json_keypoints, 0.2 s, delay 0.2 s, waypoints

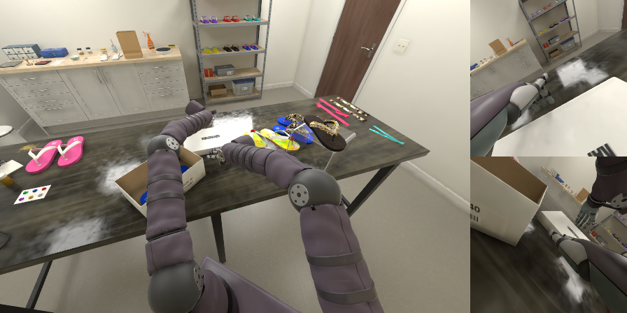R 559 370 13, 2 3 -100, 41 91 4, 32, tips 61 118 83, 27 160 110, 4 171 116, -18 161 111, -41 133 101. L 760 619 35, 15 -10 -98, -70 -71 -3, 0, tips 61 -118 83, 33 -92 139, 7 -102 143, -12 -99 136, -28 -108 120. Camera 47 42 674, 64 34 -69, 47 -88 0
{"right": {"points": [556.8, 366.0, 133.3, 548.2, 346.2, 12.4, 569.5, 393.7, 14.4], "thumb": [61.1, 118.0, 83.1], "index": [26.9, 159.6, 109.8], "middle": [3.7, 170.7, 116.5], "ring": [-18.4, 160.8, 111.1], "little": [-40.8, 132.8, 100.5]}, "left": {"points": [742.1, 630.6, 153.3, 752.7, 611.6, 34.9, 766.8, 625.8, 35.6], "thumb": [61.3, -118.1, 83.2], "index": [32.5, -92.3, 138.5], "middle": [7.2, -102.3, 142.6], "ring": [-12.1, -98.7, 136.2], "little": [-27.8, -107.8, 119.8]}}

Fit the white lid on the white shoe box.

{"right": {"points": [560.3, 367.9, 117.1, 551.0, 348.3, -3.8, 572.7, 395.7, -1.9], "thumb": [61.0, 117.8, 83.3], "index": [27.0, 159.6, 110.0], "middle": [3.8, 170.8, 116.3], "ring": [-18.4, 160.4, 111.4], "little": [-41.5, 135.7, 96.7]}, "left": {"points": [736.8, 630.7, 139.9, 746.5, 612.4, 21.2, 760.6, 626.5, 21.9], "thumb": [61.2, -118.0, 83.9], "index": [32.3, -92.7, 138.6], "middle": [7.3, -102.3, 142.6], "ring": [-12.5, -98.8, 136.3], "little": [-27.6, -108.8, 119.5]}}
